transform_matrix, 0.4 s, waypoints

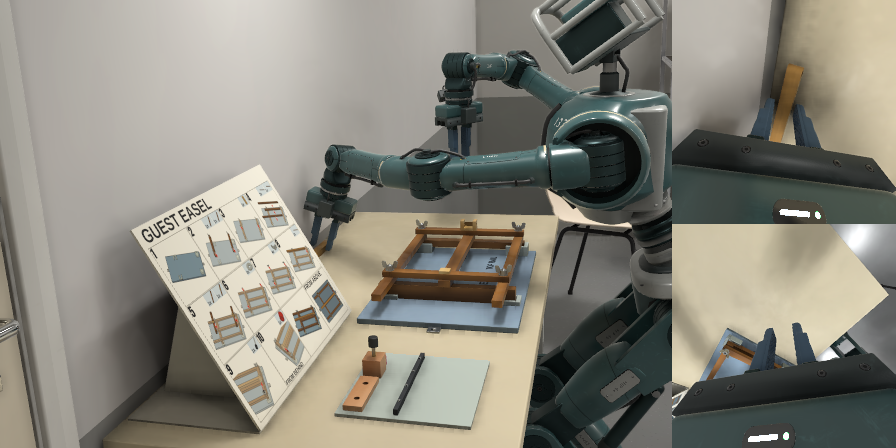R 362 -162 975, 0 -1 -100, -65 -76 0, 24. L 657 38 804, 29 -1 -96, -96 2 -29, 28. Base. Camera 63 1736 1323, 30 -92 -26, -95 -30 -6
right matrix: 0.758 -0.653 0.001 0.362 -0.653 -0.758 -0.008 -0.162 0.006 0.005 -1.000 0.975; gripper: 0.024
left matrix: -0.022 -0.956 0.294 0.657 -1.000 0.020 -0.012 0.038 0.006 -0.294 -0.956 0.804; gripper: 0.028
base: 0.000 0.000 0.000

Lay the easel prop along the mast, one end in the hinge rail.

right matrix: 0.758 -0.652 0.001 0.362 -0.652 -0.758 -0.008 -0.162 0.006 0.005 -1.000 0.975
left matrix: -0.023 -0.955 0.295 0.659 -1.000 0.020 -0.012 0.039 0.005 -0.295 -0.955 0.799
